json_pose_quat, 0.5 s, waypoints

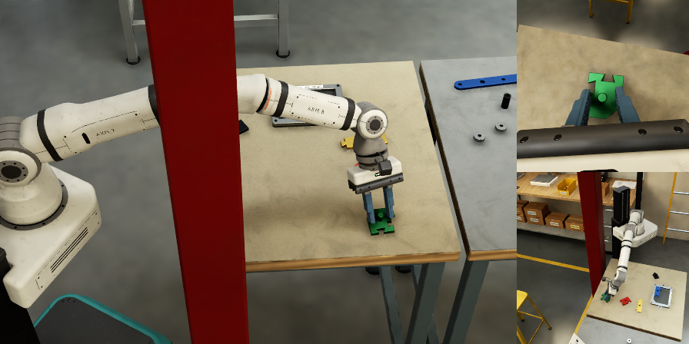R 438 -671 27, -30 -36 -89, -76 65 -1, 34. Base. Camera -725 -1061 1517, 57 34 -75, 50 -86 -2
{"arm": {"position": [0.438, -0.671, 0.027], "rotation": [0.216, 0.403, -0.883, 0.104], "gripper": 0.034}, "base": [0.000, 0.000, 0.000]}

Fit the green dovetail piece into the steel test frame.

{"arm": {"gripper": 0.000}, "base": [-0.001, 0.000, 0.001]}
